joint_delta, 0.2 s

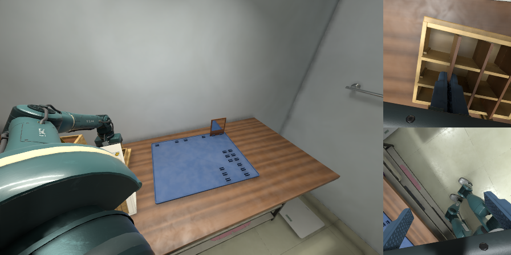R joints -19 130 36 113 -51 85 90, 370 -278 420, -1 -1 -100, -76 -65 1, 110. L joints 60 89 -99 54 -63 60 9, 246 726 79, -1 -2 -100, -79 62 0, 3. Torso joints 456. Base. Head 40 34. Camera 97 57 622, 63 53 -56, 64 -77 0

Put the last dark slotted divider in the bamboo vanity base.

L493494496492510493495497 B500500500
